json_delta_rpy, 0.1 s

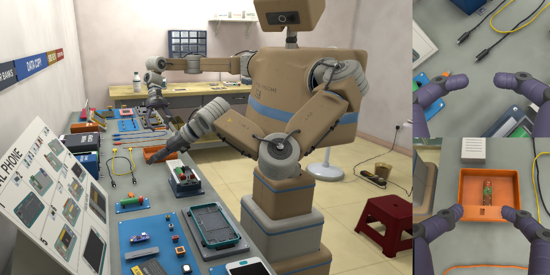R 446 -251 110, 0 67 -74, 100 -1 0, 40, tips 0 -28 145, 0 29 146. L 519 38 87, 64 -42 -64, -62 -77 -12, 26, tips 0 21 130, 0 -21 131. Base. Camera 630 909 460, -30 -90 -32, -95 31 0

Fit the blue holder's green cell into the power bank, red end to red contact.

{"right": {"grip": 0.20}, "left": {"position": {"x": 8.0, "y": 9.5, "z": 0.0}, "rotation": {"roll": 0.4, "pitch": 0.9, "yaw": 3.6}}}
